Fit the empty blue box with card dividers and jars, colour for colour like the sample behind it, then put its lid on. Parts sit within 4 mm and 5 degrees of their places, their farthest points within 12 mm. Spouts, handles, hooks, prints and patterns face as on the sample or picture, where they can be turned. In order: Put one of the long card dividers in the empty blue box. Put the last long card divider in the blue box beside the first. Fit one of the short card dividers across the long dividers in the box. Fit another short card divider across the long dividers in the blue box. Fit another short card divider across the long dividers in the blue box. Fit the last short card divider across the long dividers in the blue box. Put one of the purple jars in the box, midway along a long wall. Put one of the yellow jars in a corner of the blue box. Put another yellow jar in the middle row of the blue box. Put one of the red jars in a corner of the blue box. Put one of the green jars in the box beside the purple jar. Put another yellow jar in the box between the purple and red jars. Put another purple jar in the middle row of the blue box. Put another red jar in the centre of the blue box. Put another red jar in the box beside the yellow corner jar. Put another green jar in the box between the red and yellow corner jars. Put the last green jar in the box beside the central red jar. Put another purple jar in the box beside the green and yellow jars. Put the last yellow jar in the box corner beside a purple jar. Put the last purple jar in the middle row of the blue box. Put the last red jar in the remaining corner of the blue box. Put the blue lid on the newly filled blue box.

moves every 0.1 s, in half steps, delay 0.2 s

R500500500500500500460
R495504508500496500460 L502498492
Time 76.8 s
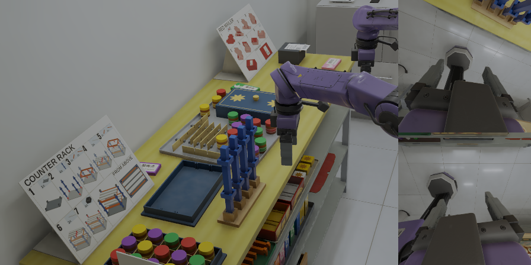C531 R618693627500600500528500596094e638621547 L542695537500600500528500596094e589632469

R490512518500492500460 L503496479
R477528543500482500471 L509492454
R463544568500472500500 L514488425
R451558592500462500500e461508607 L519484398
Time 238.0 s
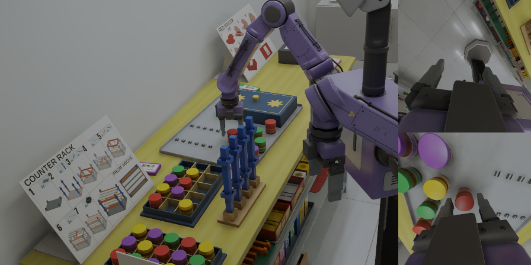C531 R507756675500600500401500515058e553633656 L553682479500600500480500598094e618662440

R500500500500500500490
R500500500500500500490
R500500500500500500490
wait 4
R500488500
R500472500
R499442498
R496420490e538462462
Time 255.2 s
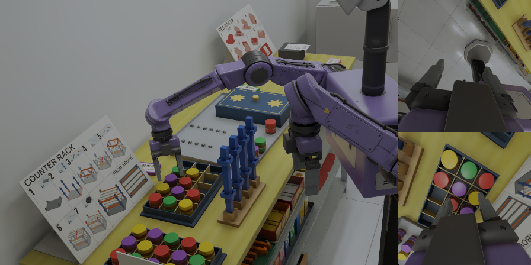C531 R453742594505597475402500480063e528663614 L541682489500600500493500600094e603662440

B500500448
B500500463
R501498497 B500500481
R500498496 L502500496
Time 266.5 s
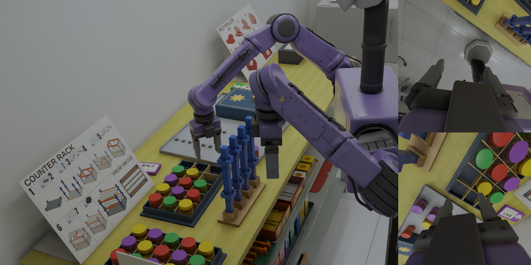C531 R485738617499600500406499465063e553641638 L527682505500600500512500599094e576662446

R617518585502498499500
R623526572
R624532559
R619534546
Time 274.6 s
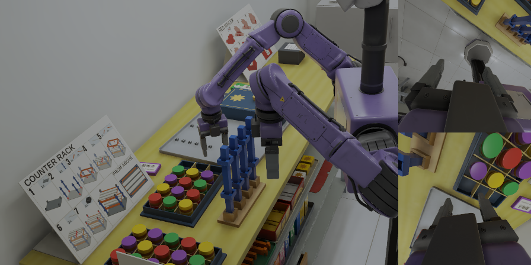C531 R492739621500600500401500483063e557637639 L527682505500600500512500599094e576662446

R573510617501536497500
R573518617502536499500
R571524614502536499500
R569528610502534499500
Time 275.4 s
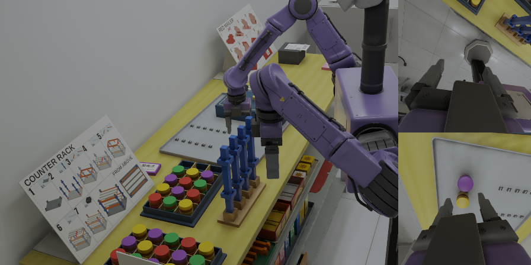C531 R515743657500600500403500522063e573629655 L527682505500600500512500599094e576662446

hold
hold
hold
hold
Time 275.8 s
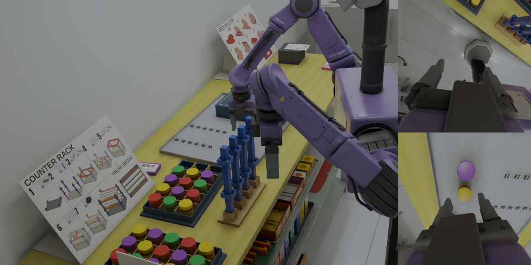C531 R518745663500600499404500528063e576629658 L527682505500600500512500599094e576662446

R500510500
R501522502
R501540502502498499500
R500552500
R500552500
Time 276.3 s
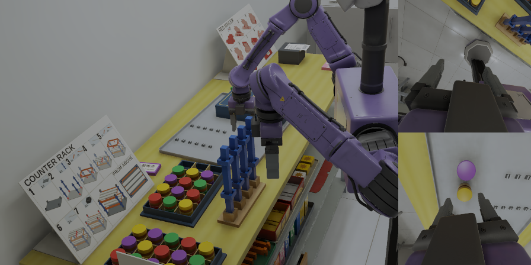C531 R518746663500600500404500528063e575629658 L527682505500600500512500599094e576662446

R500542500
R500528500
R502516499
hold
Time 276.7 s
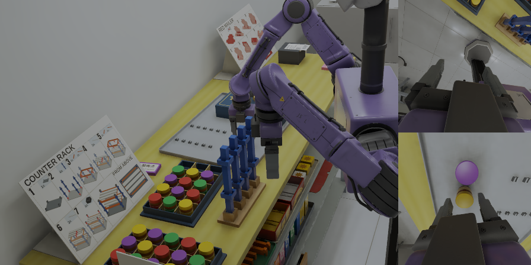C531 R518754663501600500404501527063e569633659 L527682505500600500512500599094e576662446

R500504500
hold
R500500500500500500460
R500500500500500500460
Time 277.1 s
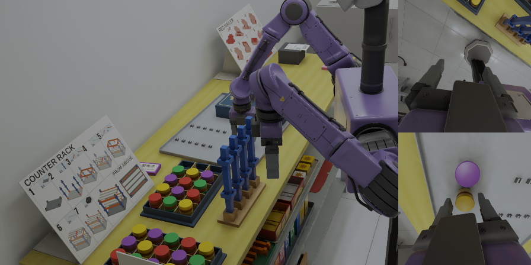C531 R518756663500600500404500527063e568634659 L527682505500600500512500599094e576662446

R500498500500500500460
R500498500500500500490
R500500500500500500490
R500500500500500500490
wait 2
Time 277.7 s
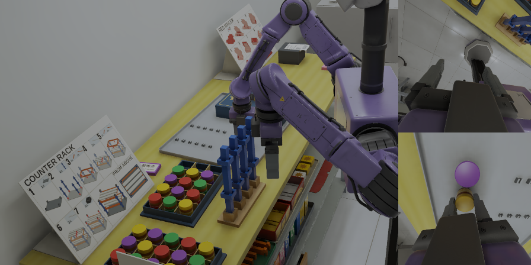C531 R518756663501600500404500527042e568634659 L527682505500600500512500599094e576662446

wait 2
R500486500
R500472500
R500442500
R499420494
R484408475500502500500
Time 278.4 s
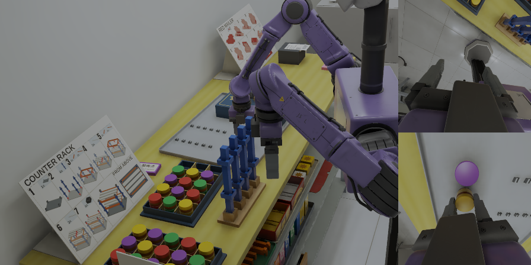C531 R518754663500600500404500527042e569633659 L527682505500600500512500599094e576662446

R468414449
R447436420e496486448
R433460400e469500439
R425482389500502500500
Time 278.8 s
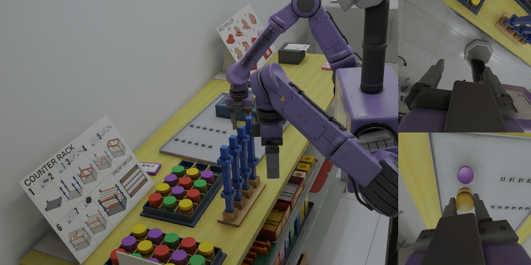C531 R515740658500600501404500528042e576628656 L527682505500600500512500599094e576662446

R425494384
R424504382498502501500
R425510384498502501500
R427516388
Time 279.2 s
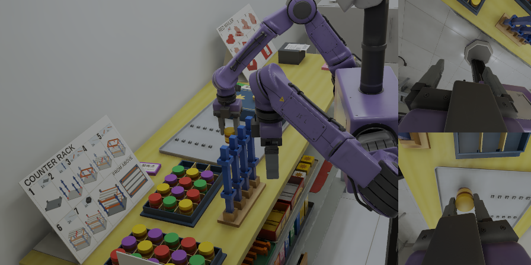C531 R503736641501600501404500529042e569628645 L527682505500600500512500599094e576662446

R432518396498502501500
R445516416
R461510442
R478506469
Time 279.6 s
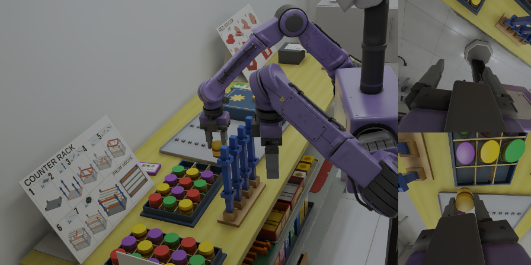C531 R491739623501600501405501530042e560635635 L527682505500600500512500599094e576662446

R492502486
hold
hold
hold
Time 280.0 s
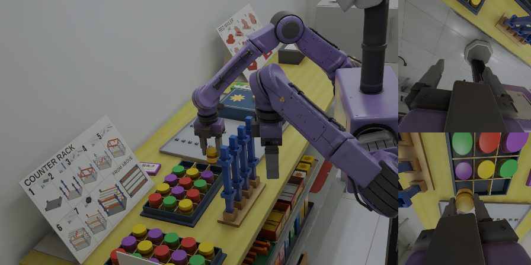C531 R488740617501600500405500530042e556638632 L527682505500600500512500599094e576662446

R500512500
R500526500
R500550500
R498566501
R500570500
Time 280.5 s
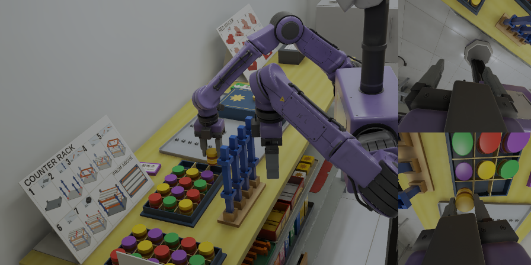C531 R488742617501600500405501530042e555639631 L527682505500600500512500599094e576662446

R500560500499502503500
R500540500
R501524502500500500515
R501510502500500500500
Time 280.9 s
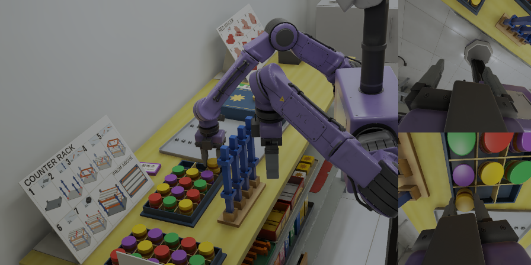C531 R487752617500600500405500530042e551644631 L527682505500600500512500599094e576662446

hold
hold
hold
hold
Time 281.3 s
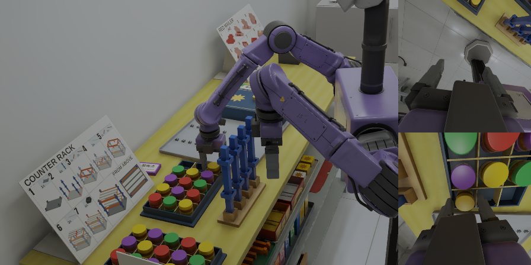C531 R487755617500600500405500531057e550645631 L527682505500600500512500599094e576662446

R500486500
R501468502
R505440508500504500500
R516420521500510500507
R536424550500522500500
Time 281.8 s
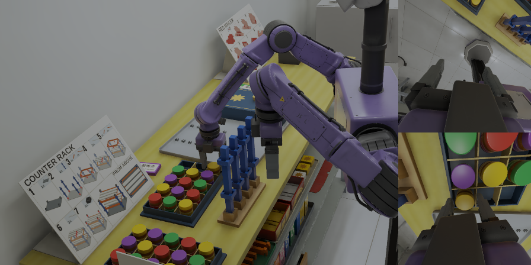C531 R487754617500600500405500531057e550644631 L527682505500600500512500599094e576662446

R558444582500534500500e562440527
R572472604500544500500
R578494614499548498500
R577512612499550498500
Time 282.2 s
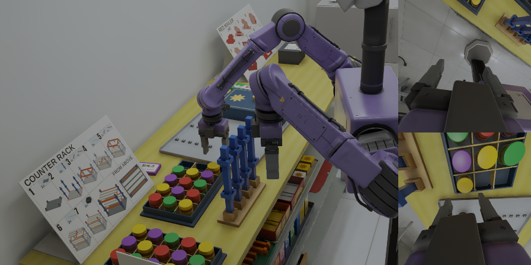C531 R492742623499600500408499540064e558636634 L527682505500600500512500599094e576662446

R574524607499546498500
R560526585502538499500
R543520561502526499500
R524512535502514499500
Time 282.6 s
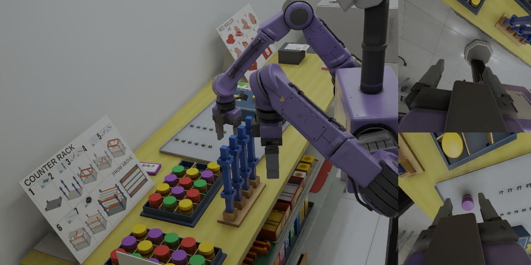C531 R505742642500600499423500563064e566630640 L527682505500600500512500599094e576662446

hold
hold
hold
hold
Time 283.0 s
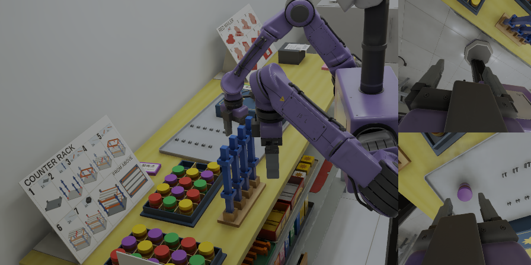C531 R510745649500600500431500572064e568629643 L527682505500600500512500599094e576662446

R502504499500506500500
R502510499500510500500
R503524501500518500500
R501540502500524500500
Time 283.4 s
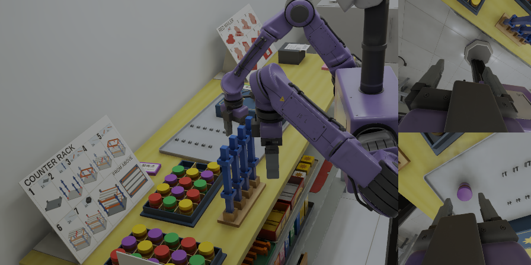C531 R510745650500600500432500573064e568629642 L527682505500600500512500599094e576662446

R501552502500520500500
R500554500
R500542500
R500526500
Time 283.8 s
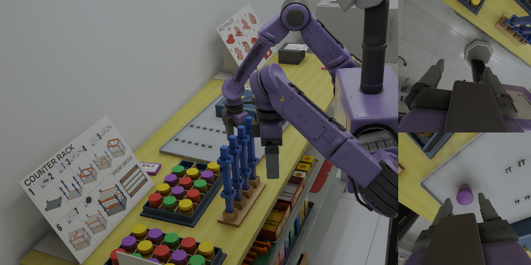C531 R511752650500600500440500580064e564631641 L527682505500600500512500599094e576662446

R500512500
hold
hold
R500500500500500500460
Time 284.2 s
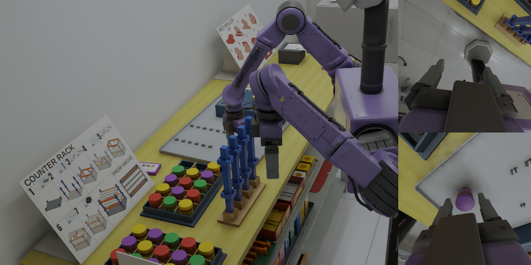C531 R511756650500600500441500581064e561634642 L527682505500600500512500599094e576662446

R500500500500500500460
R500500500500500500460
R500500500500500500490
R500500500500500500490
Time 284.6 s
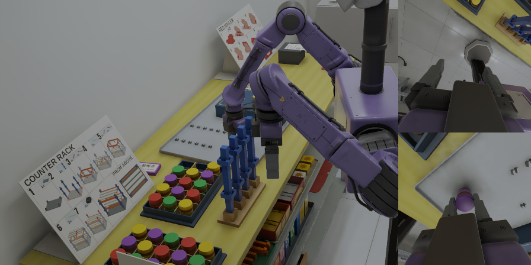C531 R511756650500600500441500581042e561634642 L527682505500600500512500599094e576662446

R500500500500500500490
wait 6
R500488500
R500474500
R496448498
R490428492500502500500
R467418474500508500500
R441424454500514500500
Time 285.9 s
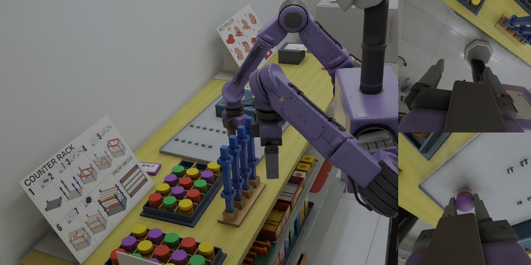C531 R510751649500600500441500581042e563633641 L527682505500600500512500599094e576662446

R417440436500520500500
R403460424500522500500
R396478421500524500500
R395490419500524500500
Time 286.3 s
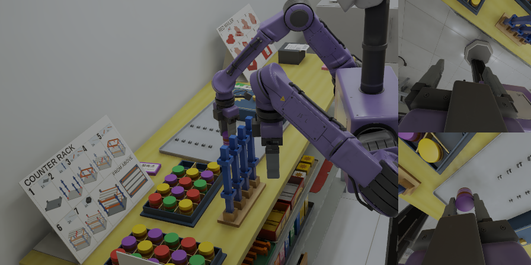C531 R501740642500600500448500585042e565630636 L527682505500600500512500599094e576662446

R399502422498524501500
R407508426498522501500
R428512441499518503500
R448510459501512502500
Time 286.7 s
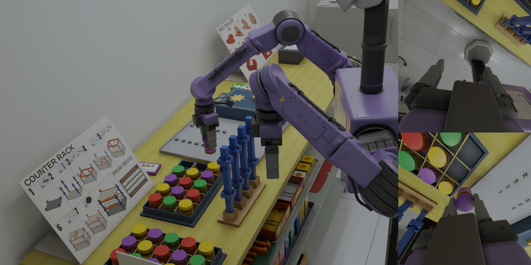C531 R484738629501600500460500592042e556638629 L527682505500600500512500599094e576662446

R473506479
hold
R497498499498502501500
hold
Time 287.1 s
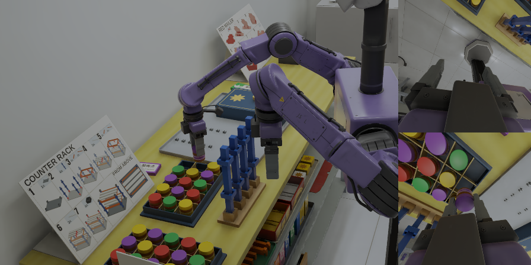C531 R475740623500600501466499594042e550646625 L527682505500600500512500599094e576662446

hold
R500500500
R500506500
R500518500
R498538501
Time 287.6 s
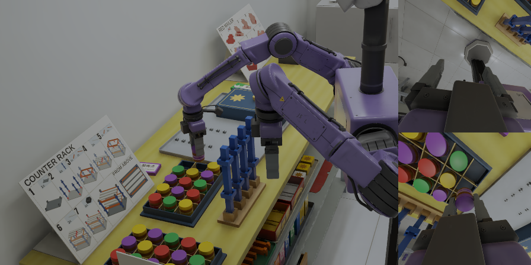C531 R475739623500600500467500594042e550646625 L527682505500600500512500599094e576662446

R498562501
R498572501
R500570500
R501552502
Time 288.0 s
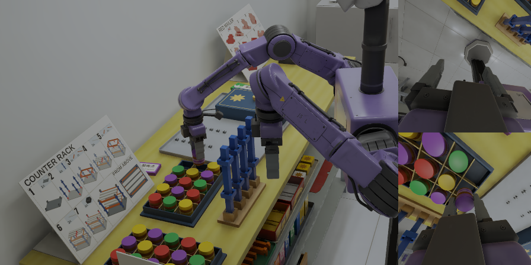C531 R475744623500600500467500594042e548649625 L527682505500600500512500599094e576662446

R502532499
R502516499500500500511
hold
hold
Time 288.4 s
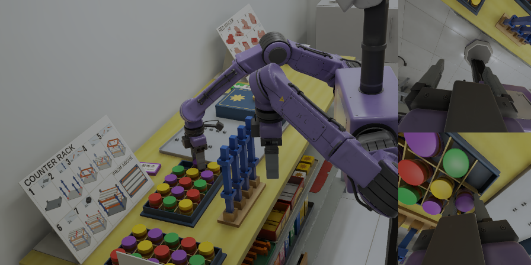C531 R475754623500600500467500594042e545653625 L527682505500600500512500599094e576662446

R500502500
hold
hold
hold
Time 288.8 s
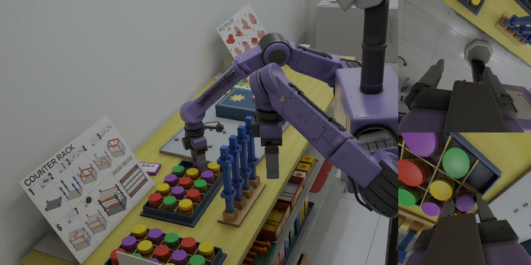C531 R475755623500600500467500594053e545654625 L527682505500600500512500599094e576662446

R501486502
R501472502
R506444506
R516426514500500500507
R542426537
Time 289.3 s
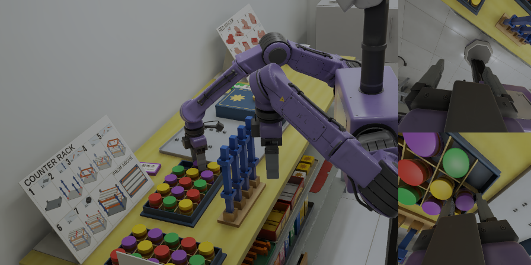C531 R475754623500600500467500594053e545653625 L527682505500600500512500599094e576662446

R570442562
R591462585500498500500
R601474593
R604482595
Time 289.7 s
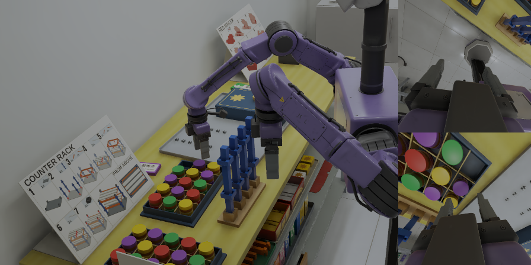C531 R480743627500600500467500594060e552643627 L527682505500600500512500599094e576662446

R604486595
R605490597
R605492597
R605500597499498498500
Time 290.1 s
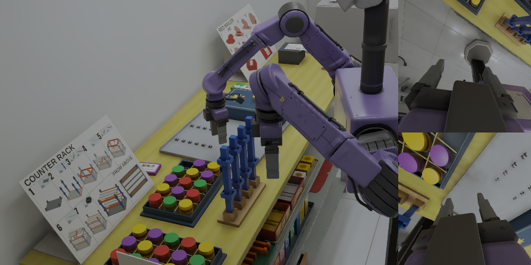C531 R497739643499600500466500594060e563632634 L527682505500600500512500599094e576662446

R605508597
R605516597e552480545
R604520595502498499500
R604522595
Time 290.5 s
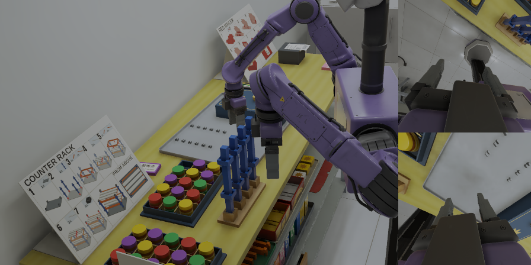C531 R514738658499600499465500594060e573626643 L527682505500600500512500599094e576662446

R603522593502498499500
R600522591
R594522585
R575518571
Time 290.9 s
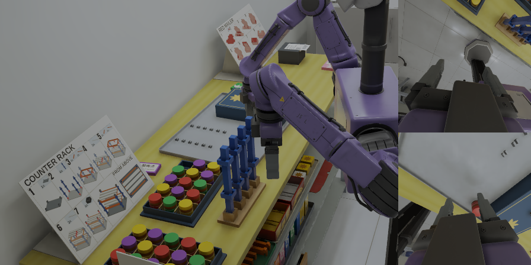C531 R531742674499600500464500593060e582624651 L527682505500600500512500599094e576662446

R553512551
R531506528
hold
hold
